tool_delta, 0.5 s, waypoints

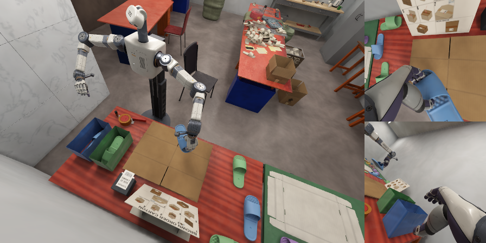R -690 890 847, 38 62 -69, 30 -79 -54, 80, tips 15 -1 125, 21 95 126, 4 94 125, -13 95 122, -28 95 107. L 120 868 442, -19 84 51, -29 -54 79, 51, tips 15 -15 124, 21 -83 125, 4 -79 125, -13 -84 121, -28 -78 109. Base. Camera 1141, 9 81 58, 99 -11 0

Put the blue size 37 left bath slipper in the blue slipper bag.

R500500500500500500501t500500500i500500500m500500500r500500500l500500500 L500500500500500500484t500489499i500509499m500501500r500503500l500500500 B502488475
